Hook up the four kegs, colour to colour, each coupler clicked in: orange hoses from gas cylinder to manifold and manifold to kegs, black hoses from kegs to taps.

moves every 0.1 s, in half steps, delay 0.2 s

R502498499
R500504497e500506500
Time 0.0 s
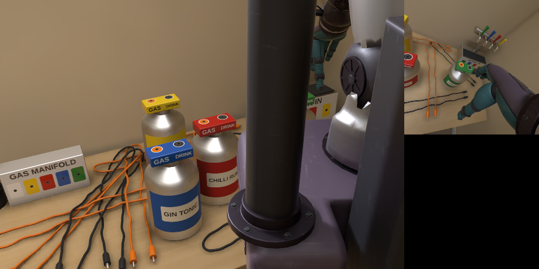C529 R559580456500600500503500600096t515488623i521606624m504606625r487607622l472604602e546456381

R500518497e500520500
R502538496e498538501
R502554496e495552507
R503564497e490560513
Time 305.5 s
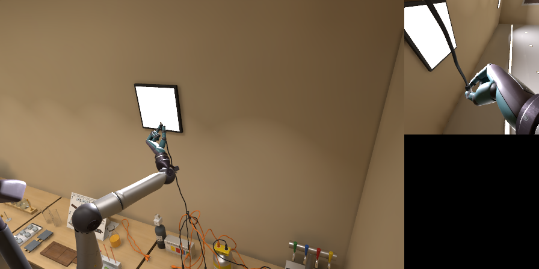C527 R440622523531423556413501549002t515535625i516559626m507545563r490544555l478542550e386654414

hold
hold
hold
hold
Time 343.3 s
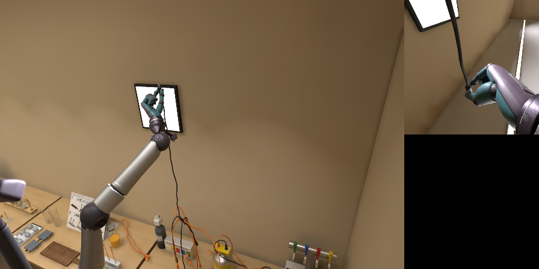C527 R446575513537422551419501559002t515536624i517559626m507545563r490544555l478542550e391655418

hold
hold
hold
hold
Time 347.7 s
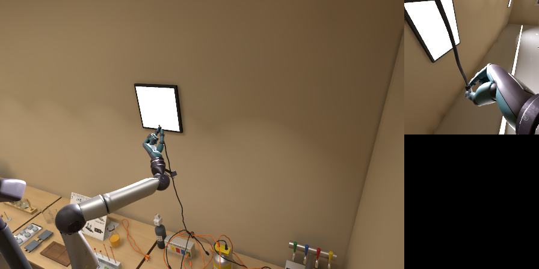C527 R440610512536422551419501559002t515536624i517559626m507545563r490544555l478542550e374652411

R500312494e565508512
R502320494e585516525
R499386490
R493490488
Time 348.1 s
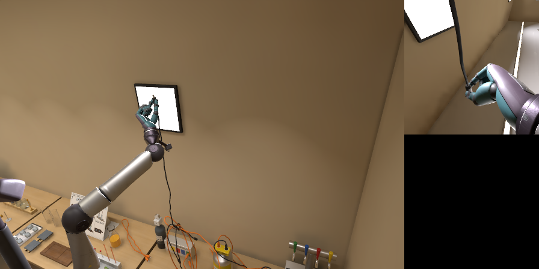C527 R439582512536423552419502559002t515536624i517559626m507545563r490544555l478542550e379652412

R487584489
R481634489
R481656489
R483694489
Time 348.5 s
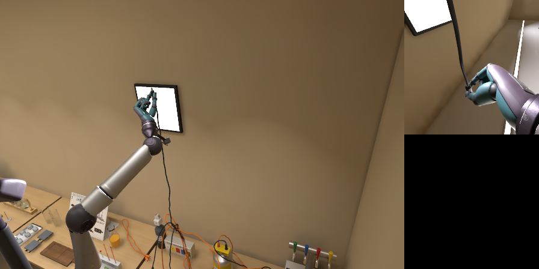C527 R438580511536423552419501559002t515536624i517559626m507545563r490544555l478542550e382653413

R479736489
R477714486
R483562489
R488386493
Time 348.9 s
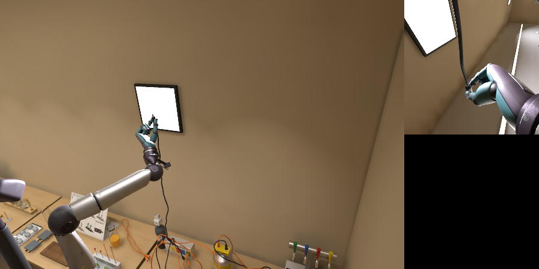C527 R435612509537422551419501559002t515536624i517559626m507545563r490544555l478542550e369652410

R494278496
R498276494
R501308492
R500334494
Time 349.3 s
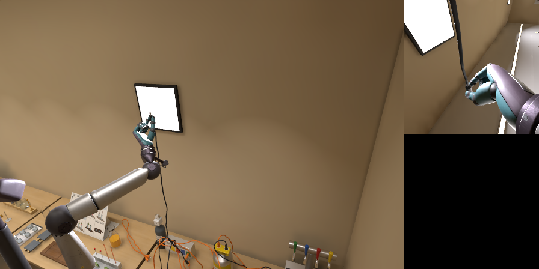C527 R433599509536422551419501559002t515536624i517559626m507545563r490544555l478542550e367652410

R500344494
R500346494e598516530
R501376492e590518534
R503422490
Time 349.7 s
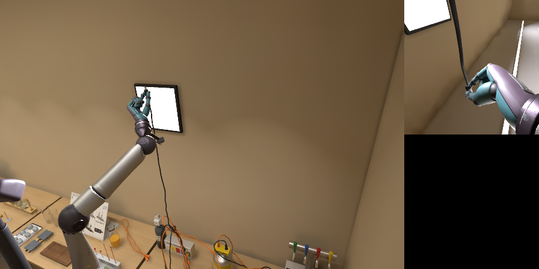C527 R433572509536423552419502559002t515536624i517559626m507545563r490544555l478542550e376652412

hold
hold
hold
hold
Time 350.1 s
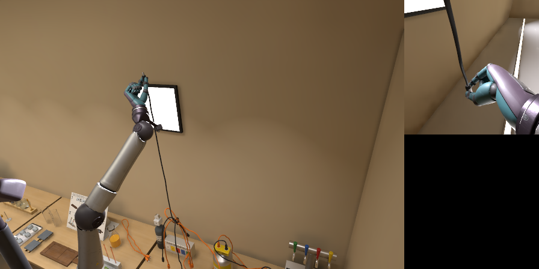C527 R433560508537423552419501559002t515536624i517559626m507545563r490544555l478542550e387654416

hold
hold
R500498496
hold
